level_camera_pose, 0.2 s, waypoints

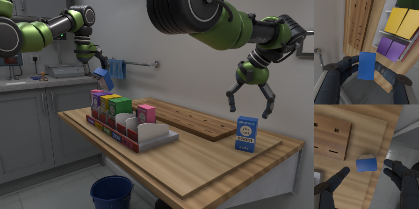R 284 192 678, 7 99 12, 85 0 -52, 78, tips 0 -48 145, 12 48 147, -12 47 147. L -240 113 977, 34 79 51, -51 61 -61, 29, tips 0 23 145, 12 -23 147, -12 -22 147. Base. Camera 338, 0 25 97, 100 0 0
R571548420507599512585500448078t500500500i500500500m500500500 L440528494534579551449561439029t500500500i500500500m500500500 B500500500

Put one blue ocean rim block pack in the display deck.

R571548420507599512585500448079i500501500 L447524487538582543415549481014t500490497i500509497m500509497
